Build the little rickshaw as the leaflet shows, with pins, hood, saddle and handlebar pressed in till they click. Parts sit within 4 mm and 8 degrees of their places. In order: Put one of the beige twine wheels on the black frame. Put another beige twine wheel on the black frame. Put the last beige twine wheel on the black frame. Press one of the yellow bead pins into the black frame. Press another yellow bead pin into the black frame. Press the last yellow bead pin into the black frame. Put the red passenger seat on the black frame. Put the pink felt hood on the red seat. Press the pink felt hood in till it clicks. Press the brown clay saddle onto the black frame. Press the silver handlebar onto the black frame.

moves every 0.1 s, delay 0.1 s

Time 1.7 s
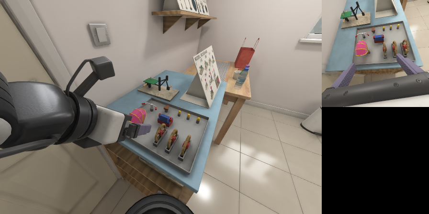C538 R479552301528572564592500461110e410579243 E498538

hold
E490505
E465519
E431538
E399556
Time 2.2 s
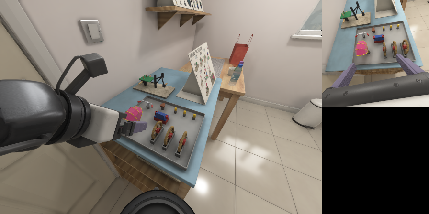C540 R474551300523572566595500467110e409579237 E494540

E379567
E376569
E392560
E424542
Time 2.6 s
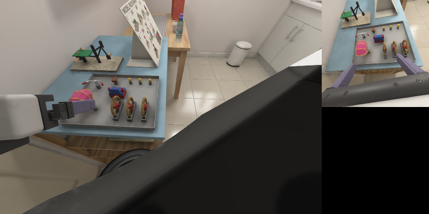C555 R444546283490572569599500515110e416574197 E467556

hold
hold
hold
hold
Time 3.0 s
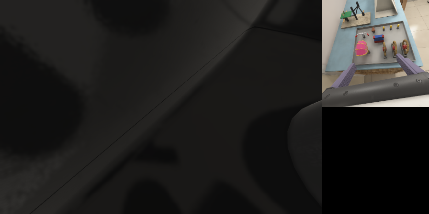C562 R435544273477572566594500534110e424572183 E455562

hold
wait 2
E509496
E532486
E566471
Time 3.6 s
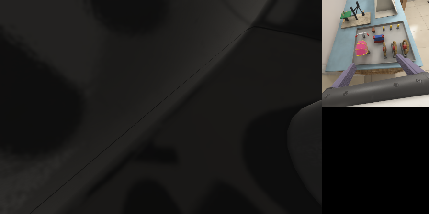C561 R436544274477572566594500533110e424572184 E456562

E600456
E626444
E638438
E635440
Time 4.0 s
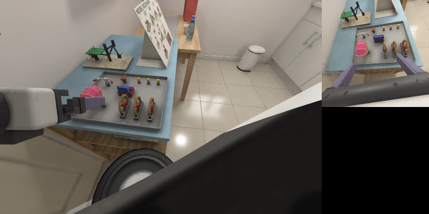C551 R457547293505572570600500493110e410575216 E479551

E616448
E585462
hold
hold
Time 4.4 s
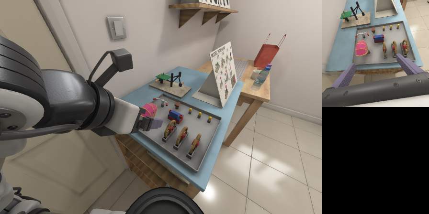C539 R489551304536572560586500449110e413579256 E506539

hold
hold
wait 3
R500499500
R500496500e500496500
